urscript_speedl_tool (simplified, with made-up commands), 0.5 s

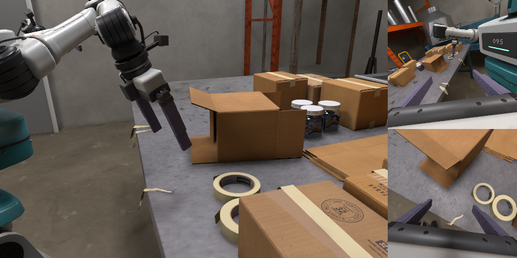R -67 245 636, 31 93 21, 56 0 -83, 128. L -482 85 1079, 68 32 -66, -73 16 -67, 128. Camera 1263, -1 35 94, 100 4 0

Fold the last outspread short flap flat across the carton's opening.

halt
